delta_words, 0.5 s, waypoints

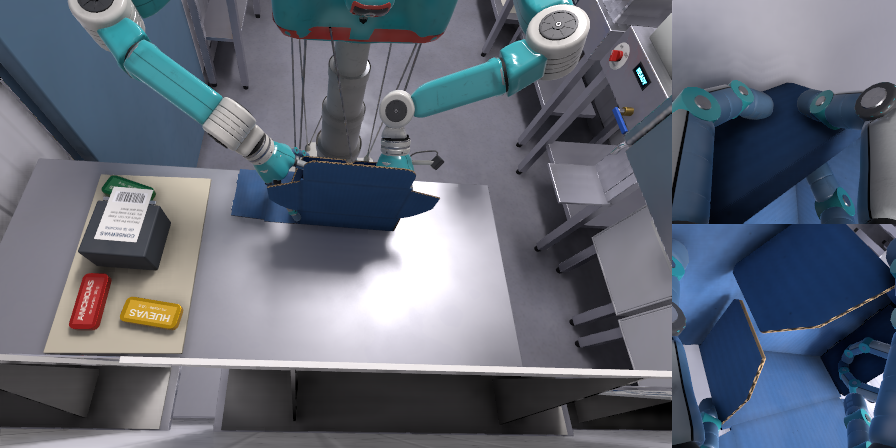R -17 692 439, 58 81 -3, 81 -58 -9, 126, tips 0 -72 123, 75 0 122, 0 73 123, -77 0 121. L 184 712 397, 8 76 -65, 62 -55 -57, 14, tips 0 20 120, 18 0 119, 0 -7 116, -6 0 119. Base. Camera 1649, 7 89 45, 100 -8 0

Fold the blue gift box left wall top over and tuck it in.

R right 1 down 7 near 2 tipnear 1 ccw 1 tipright 1t500495498i497501501m500500500r503500501 L down 16 near 3 tipright 13 close 12t500479487i471500480m500521485r531500472 B500500500
